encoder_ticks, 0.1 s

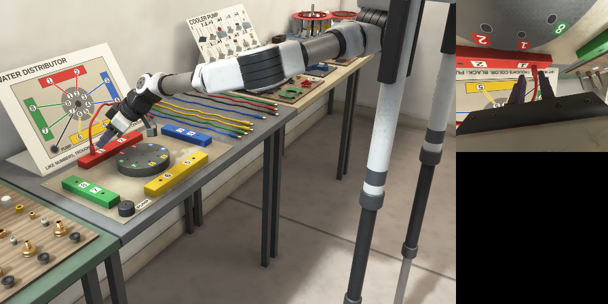R joints -83 86 108 78 -49 -41 -62, 774 514 72, 52 46 -72, -67 74 -1, 26. Torso joints 682. Base. Camera -303 1047 641, 64 -61 -47, -70 -72 -2
1109,3028,3280,2935,1486,1580,1338,26,682,0,0,2048

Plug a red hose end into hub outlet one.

1126,3057,3261,2997,1449,1464,1260,26,681,0,0,2048
